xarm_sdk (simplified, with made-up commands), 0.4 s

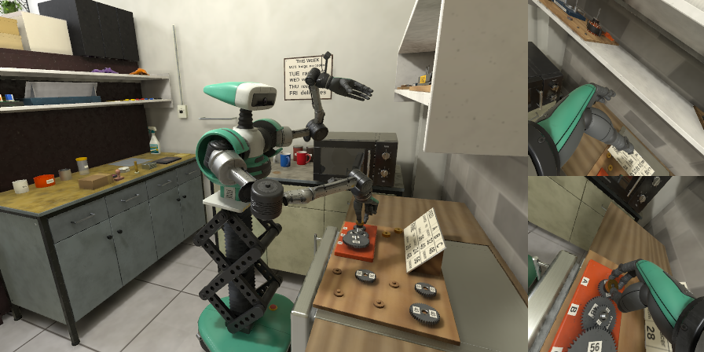R 520 -26 926, 0 0 -100, 17 99 0, 10, tips 18 47 118, 31 76 127, 4 68 126, -10 43 56, -22 42 51. L 470 214 1398, 73 -55 -41, -59 -81 4, 96, tips 15 12 123, 21 -106 124, 4 -106 125, -13 -107 122, -28 -104 102. Base. Camera 593 -1079 1409, -39 88 -28, 92 40 -3
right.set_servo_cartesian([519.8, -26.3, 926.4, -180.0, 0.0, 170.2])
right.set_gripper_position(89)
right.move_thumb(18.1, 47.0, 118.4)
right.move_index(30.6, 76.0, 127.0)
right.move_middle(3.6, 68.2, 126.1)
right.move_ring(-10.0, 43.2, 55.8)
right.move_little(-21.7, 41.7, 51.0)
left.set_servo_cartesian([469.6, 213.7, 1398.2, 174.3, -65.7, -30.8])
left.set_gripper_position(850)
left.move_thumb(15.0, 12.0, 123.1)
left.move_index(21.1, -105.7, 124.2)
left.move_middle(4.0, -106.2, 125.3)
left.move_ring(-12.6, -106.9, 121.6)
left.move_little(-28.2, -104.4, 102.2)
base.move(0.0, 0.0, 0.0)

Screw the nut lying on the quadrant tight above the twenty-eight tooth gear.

right.set_servo_cartesian([518.5, -23.7, 923.1, -179.6, 0.0, 170.0])
right.set_gripper_position(106)
right.move_thumb(18.3, 45.7, 118.5)
right.move_index(30.6, 76.9, 127.0)
right.move_middle(3.9, 70.2, 126.2)
right.move_ring(-10.2, 43.5, 55.6)
right.move_little(-21.1, 41.3, 51.6)
left.set_servo_cartesian([469.6, 210.5, 1398.9, 174.6, -65.7, -31.1])
base.move(0.1, -0.1, 0.0)
